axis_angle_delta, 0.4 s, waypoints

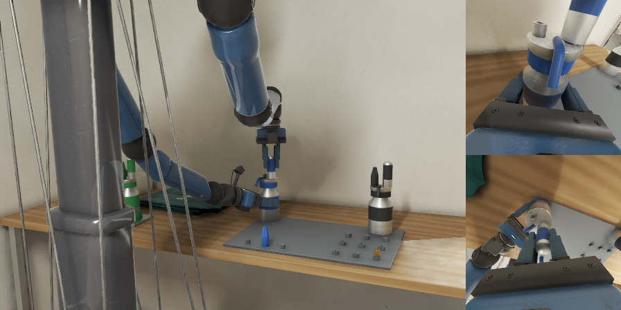R 646 -32 1046, 0 0 -100, 56 -83 0, 27. L 657 -16 916, 83 -49 -26, -51 -86 -1, 71. Base. Camera -775 -730 1338, 85 51 -16, 51 -86 -3

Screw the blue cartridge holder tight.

right position: -0.1 0.0 0.1; rotation: -0.19 0.05 -0.98 2.7; gripper: 3.8
left position: 0.0 0.0 0.0; rotation: 0.22 0.87 0.45 0.3; gripper: 6.0
base: 0.0 0.0 0.0
